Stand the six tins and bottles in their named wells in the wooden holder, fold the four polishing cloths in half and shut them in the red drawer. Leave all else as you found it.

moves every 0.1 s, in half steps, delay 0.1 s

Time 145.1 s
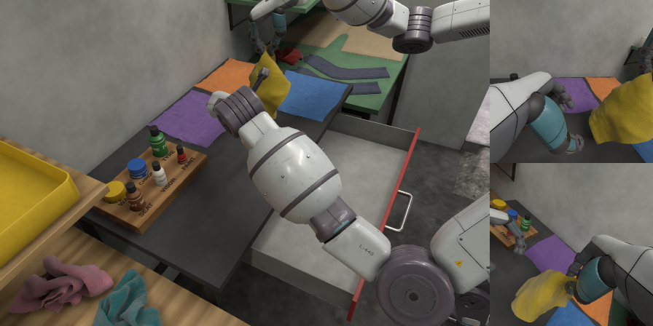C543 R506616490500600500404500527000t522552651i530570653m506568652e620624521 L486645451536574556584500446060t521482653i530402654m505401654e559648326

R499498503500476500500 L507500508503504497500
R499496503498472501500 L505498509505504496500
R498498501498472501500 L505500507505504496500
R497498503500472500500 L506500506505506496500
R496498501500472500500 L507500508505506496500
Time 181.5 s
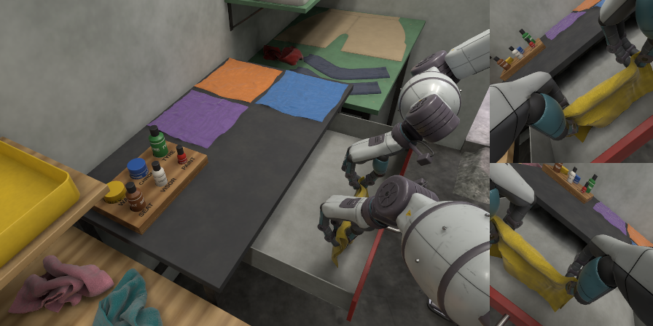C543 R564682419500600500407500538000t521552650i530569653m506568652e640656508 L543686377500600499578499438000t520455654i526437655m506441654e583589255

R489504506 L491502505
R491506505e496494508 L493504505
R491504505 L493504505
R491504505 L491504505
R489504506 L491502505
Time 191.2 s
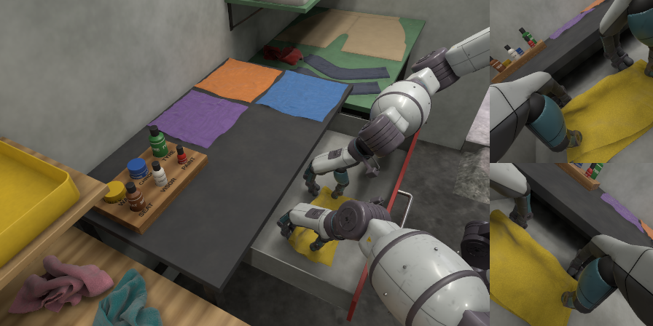C543 R543702430500600500407500538036t521530653i530586654m506586654e641655510 L524703388491599508578512439045t521475653i530409655m506409654e591624264

Lt500511500i500489500m500489500
L500502500t500509500i500491500m500491500
hold
hold
L500502500
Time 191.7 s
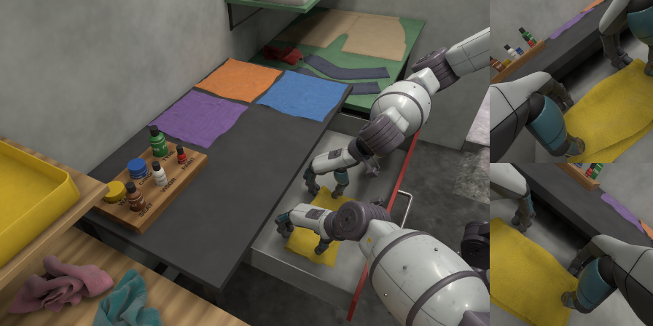C543 R543702430500600500407500538036t521530653i530586654m506586654e641655510 L524703388491599508578512439074t521489653i530394655m506394654e591624264

Lt501502500
hold
L504502499501500502500
L506502498
L508502497
L506502498t500502501
L506502498
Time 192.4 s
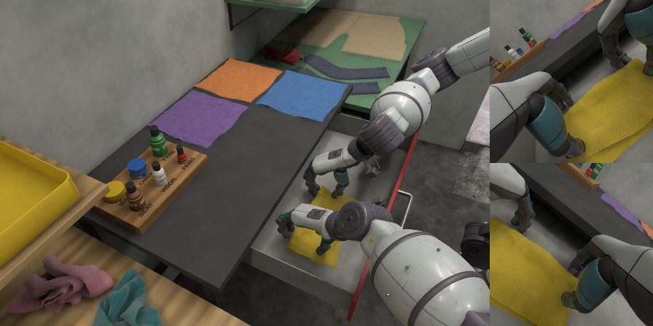C543 R543702430500600500407500538036t521530653i530586654m506586654e641655510 L525703388490599508578513439076t521490653i530394655m506394654e592623263

L508502497
L508504497
L506502498
L506502498
L506502498t501502499
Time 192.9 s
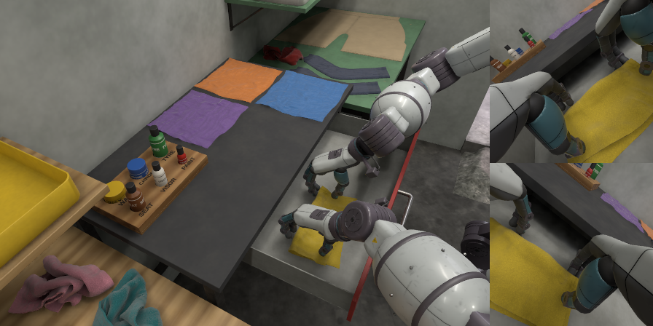C543 R543702430500600500407500538036t521530653i530586654m506586654e641655510 L527703387490599508578512439076t521491654i530394655m506394654e592623262

hold
L502502499
hold
Lt501500500
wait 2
L500500500t501503500i500497500m500497500
L500496500t501507500i500493500m500493500
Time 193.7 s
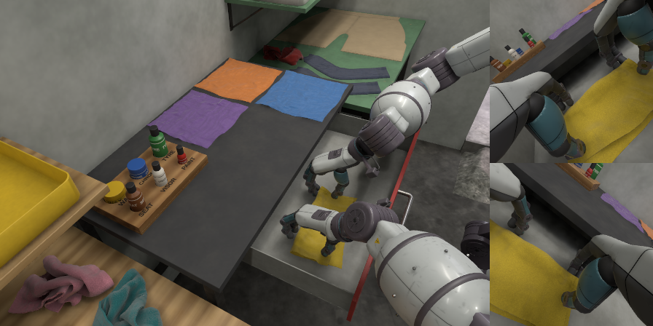C543 R543702430500600500407500538036t521530653i530586654m506586654e641655510 L527703387490599508578513439078t521492653i530393655m506393654e593623262

L500490500498500501500t501512500i500491500m500491500
L499484498m500493500
L495486493t499503500
L493490488t499499500
L489494483t499498500
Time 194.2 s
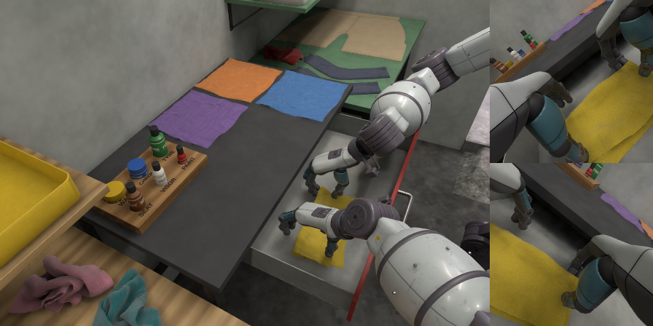C543 R543702430500600500407500538036t521530653i530586654m506586654e641655510 L527700386490599507578512439098t522502653i530384655m506384654e592621261

L489494481503500501500
L489496481t500499500
L491500482
L493506488
L497510492
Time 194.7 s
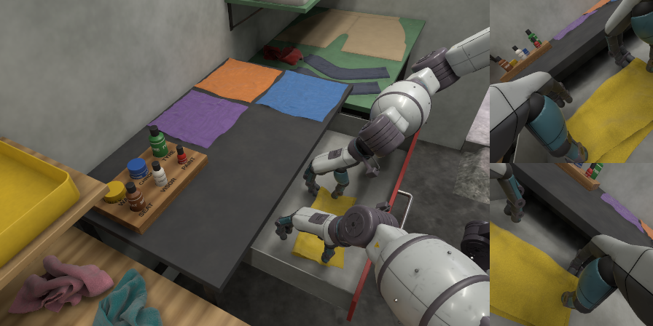C543 R543702430500600500407500538036t521530653i530586654m506586654e641655510 L524700382489599508578513439096t521501653i530384655m506384654e592615259

L499512496
L499508498501500502500
L500504500
hold
hold
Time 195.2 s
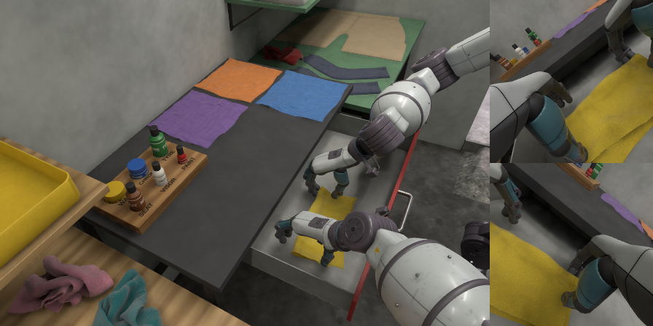C543 R543702430500600500407500538036t521530653i530586654m506586654e641655510 L524702381489599509578514439096t521501653i530384655m506384654e593616258

L500502500
L500504500
L500506500
L500506500
L502506499
hold
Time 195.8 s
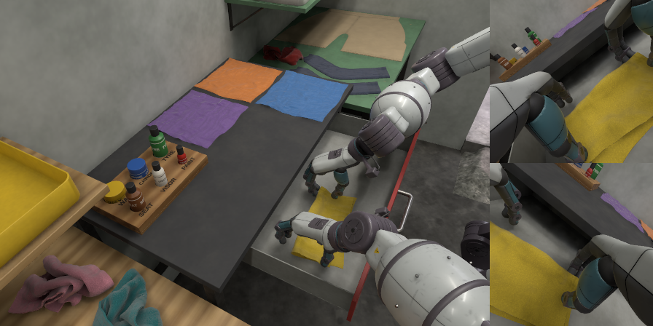C543 R543702430500600500407500538036t521530653i530586654m506586654e641655510 L524703381489599509578514439096t521501653i530384655m506384654e593617259

hold
L502502499
L504502499
L507502495
L511502494
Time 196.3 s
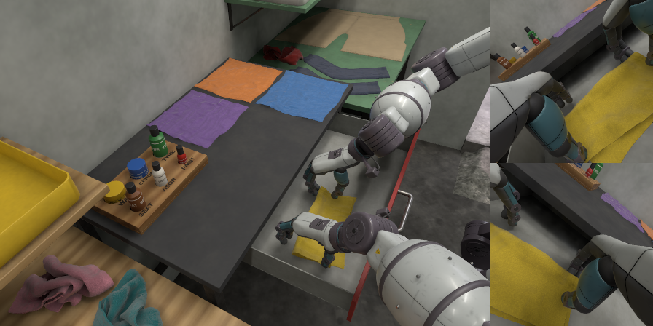C543 R543702430500600500407500538036t521530653i530586654m506586654e641655510 L525703380489599508578514439095t521500653i530384655m506384654e593616258

L512502493
L514502493
L514504491t500500501
L514504491
L512504493
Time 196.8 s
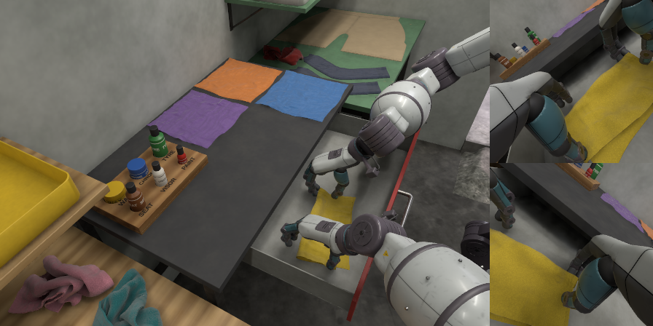C543 R543702430500600500407500538036t521530653i530586654m506586654e641655510 L528703378489599508578514439095t521499654i530384655m506384654e595614256

L512504493t501502500
L512504493
L509504495500500500500t501502499
L505502496t501502499
L503502497
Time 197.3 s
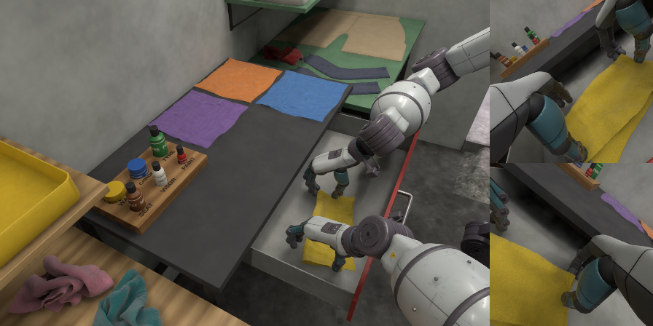C543 R543702430500600500407500538036t521530653i530586654m506586654e641655510 L531703377490599508578513439095t521500653i530384655m506384654e596613255

hold
hold
hold
Lt500505500i500496500m500496500
L500502500501500497500t500509500i500493500m500493500
L504502499t500513498m500490500
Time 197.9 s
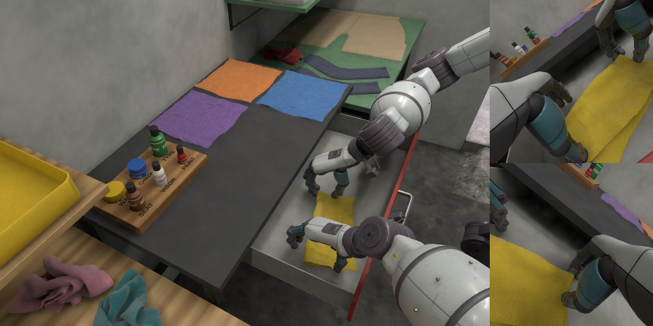C543 R543702430500600500407500538036t521530653i530586654m506586654e641655510 L531703377490599508578513439101t521503653i530382655m506382655e596613255

L506500498t501511497i500493499
L508502499
L510502498
L513502500t499498501i500499500
L513500500t499496502
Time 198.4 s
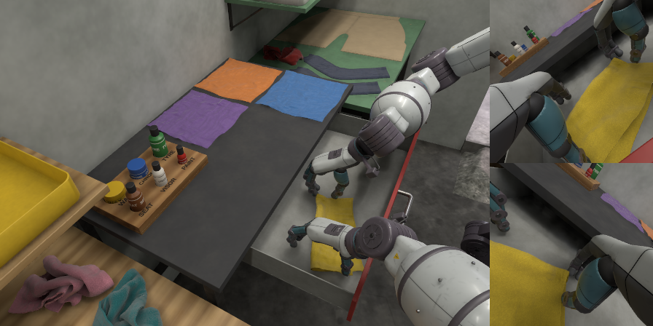C543 R543702430500600500407500538036t521530653i530586654m506586654e641655510 L533703377491599508578513439119t522516650i530373654m506373655e597612255

L511500500t499495502
L510502498
L510504498t501497500
L510502498
L508502497t502499500
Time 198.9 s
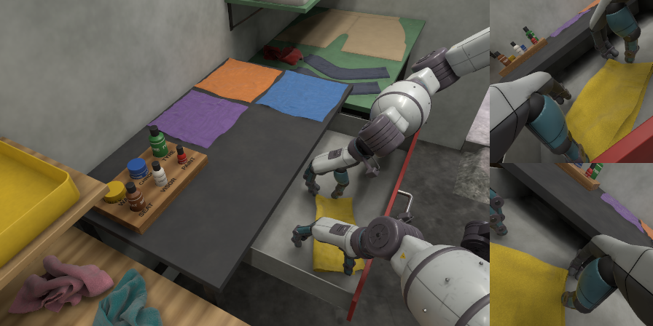C543 R543702430500600500407500538036t521530653i530586654m506586654e641655510 L536703376491599508578512439116t520510652i530373654m506373655e598611254

L504502499
Lt502499500
hold
L502502499t501498500
Lt501497501
hold
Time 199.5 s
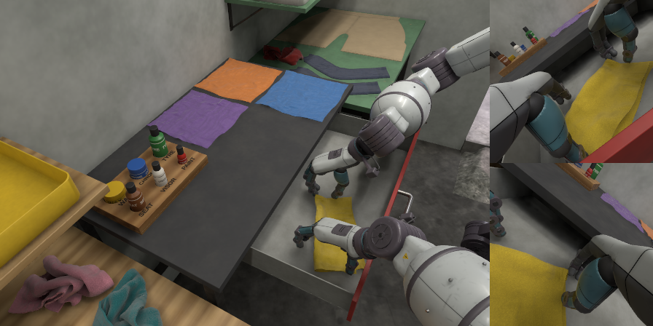C543 R543702430500600500407500538036t521530653i530586654m506586654e641655510 L537703376491599508578512439115t522508652i530373654m506373655e599611253

hold
hold
hold
hold
hold
hold
hold
hold
Lt500499500
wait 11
R500498500 L498500501t499494502i500503500m500502500
R500496500 L498496501t499492501i500506500m500505500
R502490499 L499490503499500503500t499490500i500509500m500508500
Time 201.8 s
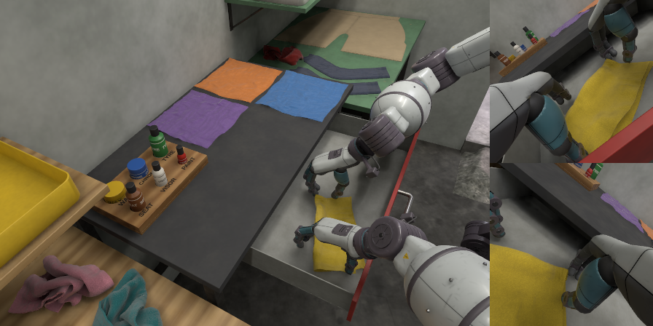C543 R543701430500600500407500538036t521530653i530586654m506586654e641655510 L537703376491599508578512439106t521503654i530377655m506375655e598611253

R504486499 L499484503498500501500t500491499i500509500m500510500
R508480497 L501482504497500499500t500492499i500510500m500511500
R510478498e496492508 L502486506496500495500t500491500i500510500m500511500
R512478498 L505492507494500494500t500494500i500511500m500511500
R512478498 L507492508493500492500t500496500i500511500m500510500
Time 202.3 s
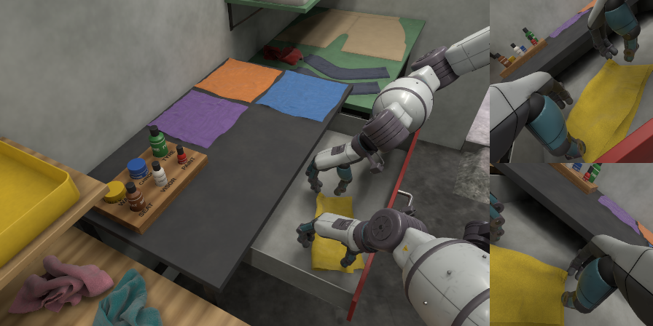C543 R545697430500600500407500538036t521530653i530586654m506586654e641654511 L537700377492600506578510439078t521490653i530391654m506391655e596609254

R513478502 L509494507492500490500t500497500i500505500m500505500
R513476506 L509496507492500490500t500496500i500504500m500505500
R512478509 L506500506493500492500t500496500
R511478507 L505506507493500492500t500496500i500504500m500502500
R513478506 L504510505493500492500t500501500i500501500m500501500
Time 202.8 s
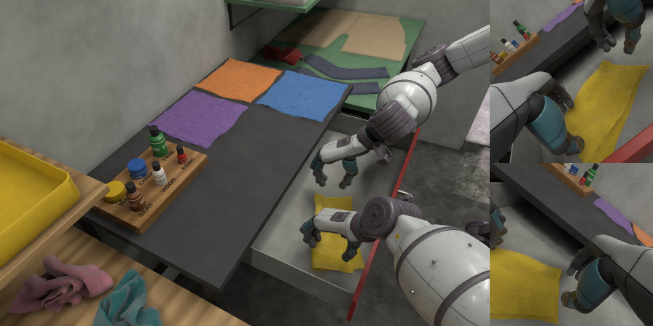C543 R548691431500600500407500538036t521530653i530586654m506586654e641652513 L540699379501600498579498438063t521484653i530401655m506400655e591610257

R511478507 L505512507495500491500t500498500i500502500m500501500
R509482507e500490513 L504512505495500491500t500499500i500499500
R508486505e498490511 L504510505495500493500t500499500
R506490504 L501506504496500495500
R505494502
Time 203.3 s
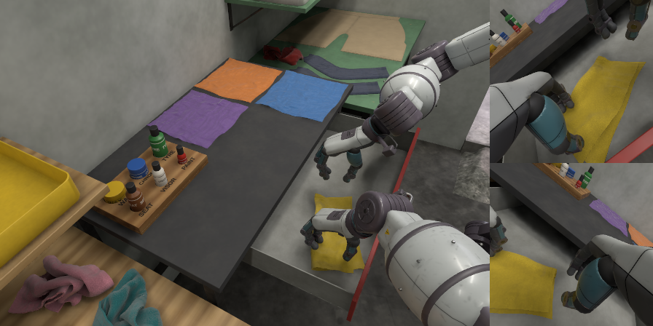C543 R551686432500600500407500538036t521530653i530586654m506586654e642651515 L541702380507600494578490439061t521483653i530401655m506401655e590615260

L498500501
hold
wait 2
L500502500
L500506500499500498500
L500508500
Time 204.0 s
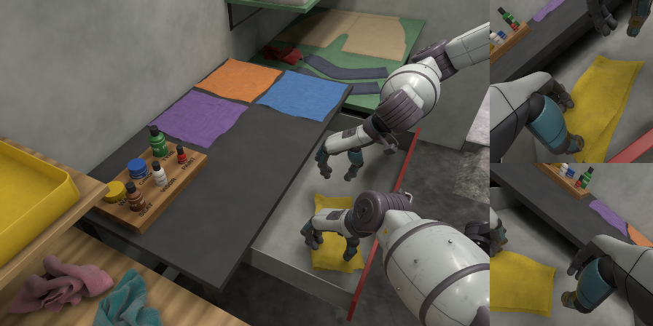C543 R551686433500600500407500538036t521530653i530586654m506586654e642651516 L541702380507600494578490439061t521483653i530401655m506401655e590615260

L500508500
hold
L502504499
L500502500
L498502501m500499500
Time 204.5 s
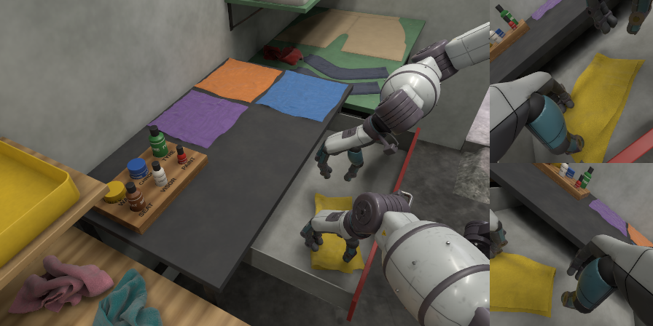C543 R551686432500600500407500538036t521530653i530586654m506586654e642651516 L541704380508599493578489439061t521483653i530401655m506401654e590616260

L495500504
L491502505
L488502509
L484502510
L483502511
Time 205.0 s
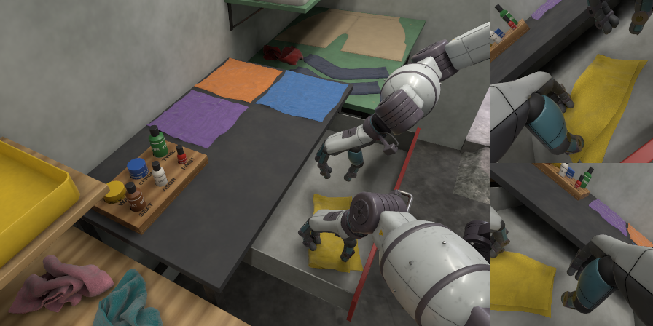C543 R551686432500600500407500538036t521530653i530586654m506586654e642651516 L539704381508599493578489439061t521483653i530401654m506401654e589619262

L483502511
L481502513
L481502513
L481502513i500499500
L483502511
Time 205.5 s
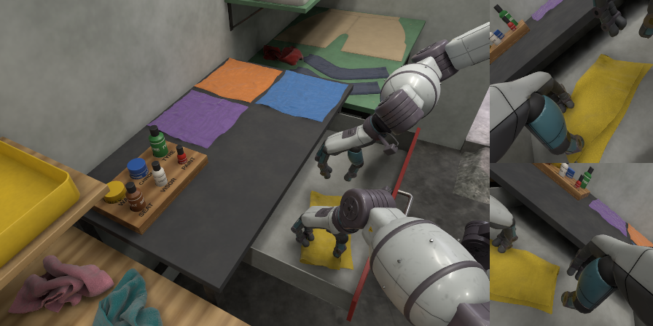C543 R551686432500600500407500538036t521530653i530586654m506586654e642651516 L535704384508599493578489439061t521483653i530402654m506401654e588623265

L483502511i500498500
L483504511
L484504510
L486502509i500498501
L490502508
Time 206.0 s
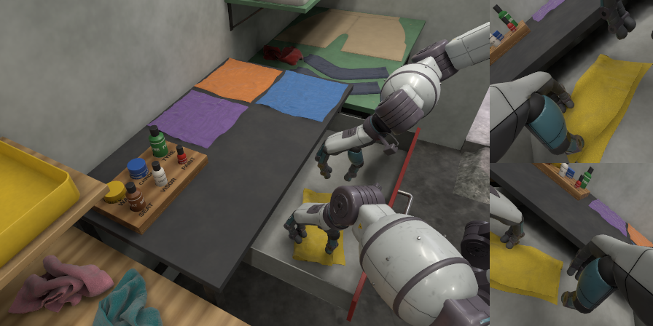C543 R551686432500600500407500538036t521530653i530586654m506586654e642651516 L530704387508599493578490439061t521483653i530401654m506401654e586626268

L493502505
hold
L498504501
Li500498500
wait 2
R499502498499498498500 L500500500i500497500
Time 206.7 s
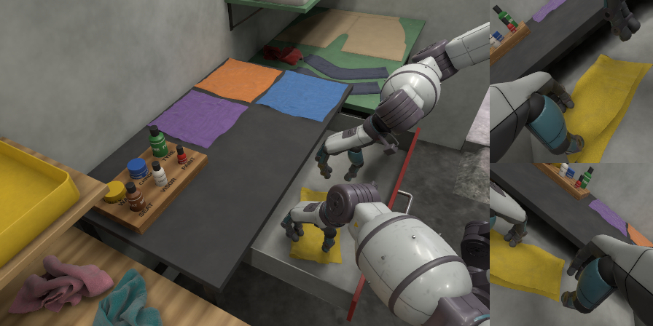C543 R551686432500600500407500538036t521530653i530586654m506586654e642651516 L529704388508599494578490438061t521483653i530402655m506401654e586627269

R499506498 L500496500
R499510496499496498500 L498488501
R502514493499492498500 L500482500
R502518489499490496500 L505480496503500503500i500501500
R503522486496490495500 L510484492504500505500i500502500
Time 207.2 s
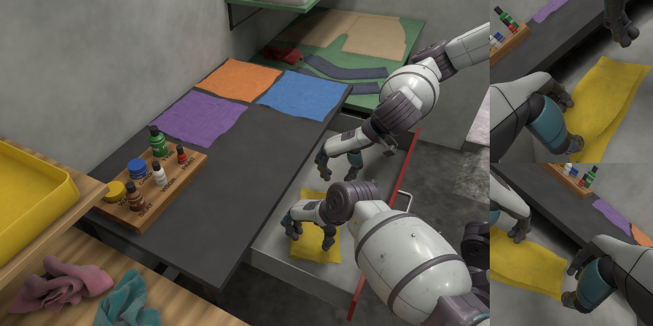C543 R551688431502600500406502534036t521530653i530586654m506586654e642651516 L529701388508599494578490439063t521483653i530399655m506400654e586625268

R503518484497490492500 L515490488506500506500
R503516484497488492500 L517494488507500508500
R501512485498488494500 L519494487508500510500
R503512484498488494500 L518494485508500510500
R503510484498488494500 L519494487508500510500
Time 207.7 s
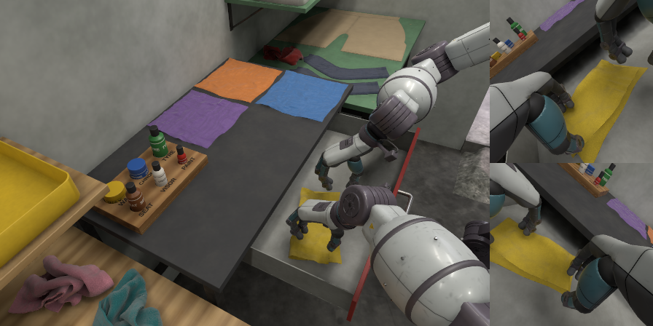C543 R552693427508600498403508524036t521530653i530586654m506586654e641651515 L533699385501600499579499438062t521483653i530401655m506400654e590619261

R503514484497490492500 L517498488508500510500
R500522489498492494500e495498498 L517506489508500510500
R500526494e499500498 L516516490507500508500
R499526498 L514522491506500506500
R500524500 L510520492505500507500e523508494
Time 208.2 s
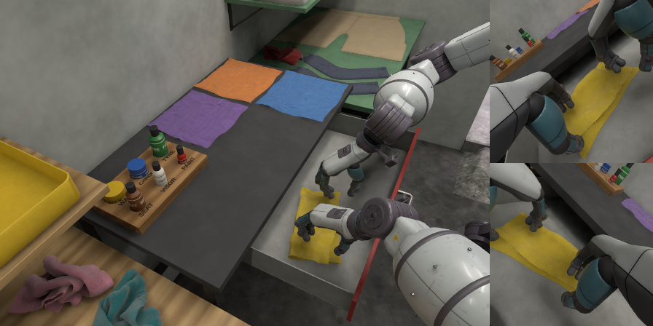C543 R553698424512599498402512517036t521530653i530586654m506586654e641651514 L537700383493600506578510439062t521483653i530401655m506400654e598618257

R500518500 L507514495
R500512500 L504510499501500504500
hold
hold
hold
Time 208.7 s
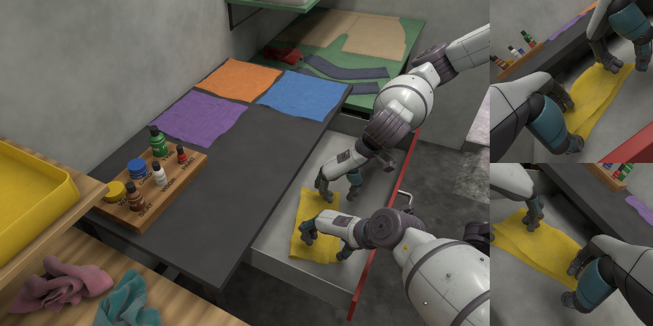C543 R553701424512599498402512517036t521530653i530586654m506586654e642652514 L538703382489599508578514439062t521483653i530401655m506400654e600619256

hold
hold
L500502500503500501500
L500502500503500503500
L502504499503500503500
L502504499504500505500
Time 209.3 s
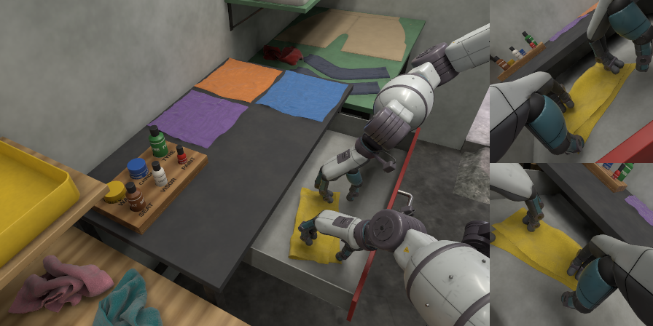C543 R553701424512599497402512517036t521530653i530586654m506586654e642652514 L538703382488599510578516439062t521483653i530401655m506400654e601620256

L500506500504500505500
L500506500
L500506500501500502500
hold
Lt501501500
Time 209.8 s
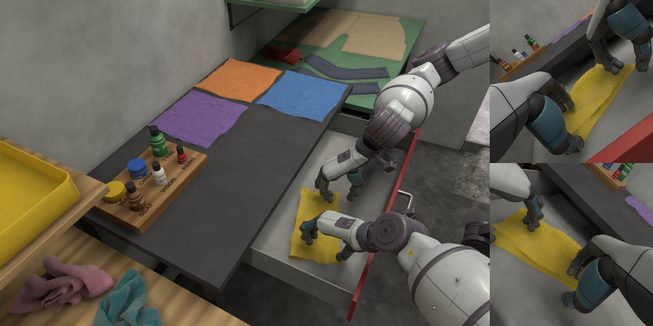C543 R553701424512599497402512517036t521530653i530586654m506586654e642652514 L538703382486598511577518439062t521483653i530401655m506400654e604621256

R500500500 L500504500
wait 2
R500502500
R500508500
R500512500 Lt501501501
R500510500
R500506500
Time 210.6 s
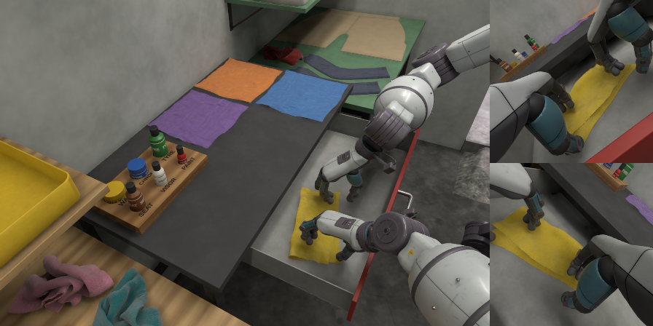C543 R553702424512599498402512517036t521530653i530586654m506586654e642653513 L538703382486598511577518439062t521483653i530401655m506400654e604621256

R498504501
R498504501
R498502501502498499500 Lt502501500
R501502504
R500502506
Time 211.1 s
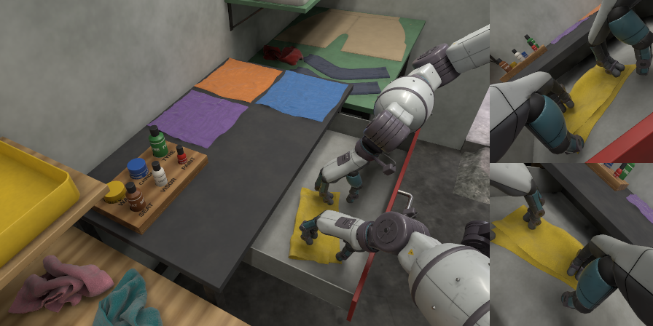C543 R553703424512599498402512517035t521530653i530586654m506586654e642653513 L538703382486598511577518439062t521483654i530401655m506400654e604621256

R501502508500498500500
R500500511500496500500
R500500511499496498500
R500502511499496498500
R501502508500496500500i500501501
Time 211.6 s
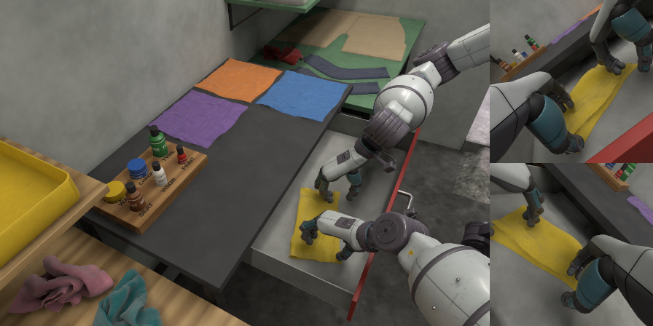C543 R553703427512599498402513514035t521530653i530586654m506586654e643652516 L538703382486598511577518439062t521483653i530401655m506400654e604621256

R502502510500496500500
R502502510 Lt501502500
R502502510500498500500
R500502506500498500500i500501500
R499502504
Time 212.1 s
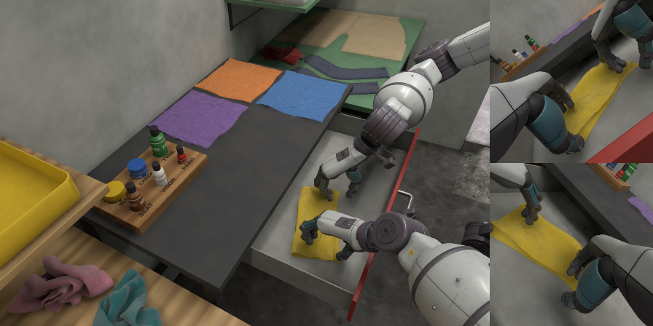C543 R553703429512599499401512511036t521530653i530586655m506586654e645651518 L538703382486598512577518439062t522483653i530401655m506400654e604621256

R501502502
Lt500502500
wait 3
R502502499
R504502501499502498500i500501499
R508500499499506498500
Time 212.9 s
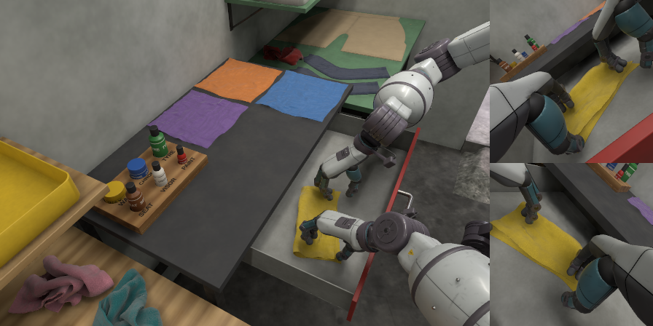C543 R554703429512599499401512511036t521530653i530586655m506586654e645651518 L538703382486598512577518439062t522483653i530401655m506400654e604621256

R512500498500510500500 Lt499502500
R515500495500514500500i499500500m499500500
R515500495500514500500i500499500
R517500494502514499500
R517502494502514499500
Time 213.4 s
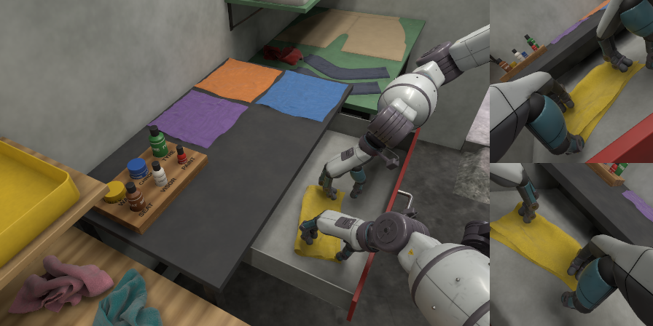C543 R557703428512599497403512521036t521530653i530587654m505586654e647654516 L538703382486598512577518439062t521483653i530401655m506400654e604621256

R516502492500514500500
R516502492500516500500m501500500
R518502491499516498500
R516502492502514499500
R516500492502514499500i500500501
